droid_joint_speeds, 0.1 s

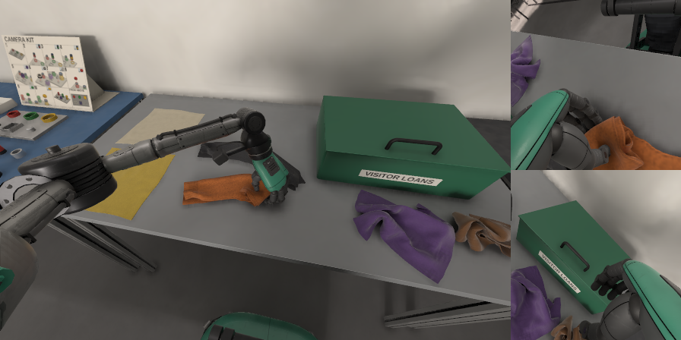R joints 79 100 -49 121 97 -71 12, 427 -374 283, 0 0 -100, 98 21 0, 47, tips 15 16 124, 21 78 125, 4 78 125, -13 78 122, -27 80 109. L joints 72 34 -74 92 89 -82 -69, 459 72 20, 14 21 -97, 51 82 26, 31, tips 15 -24 124, 21 -69 125, 4 -72 125, -13 -68 121, -28 -71 109. Torso joints 230. Base. Head 12 40. Camera 143 17 478, 65 15 -74, 20 -98 -3

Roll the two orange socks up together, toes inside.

[0.01, 0.00, 0.01, -0.01, 0.01, -0.01, 0.00, 0.51, 0.000, 0.000, 0.000, 0.000, 0.000, 0.000, 0.000, 0.000, 0.000, 0.000, 0.000, 0.000, 0.000, 0.000, 0.000, 0.13, 0.00, -0.15, 0.05, -0.08, 0.03, 0.10, 0.88, 0.002, -0.031, -0.008, -0.005, 0.023, -0.005, 0.000, 0.014, -0.003, 0.000, 0.011, 0.000, -0.001, 0.018, 0.000, -0.004, 0.000, 0.000, 0.00, 0.00, 0.00]
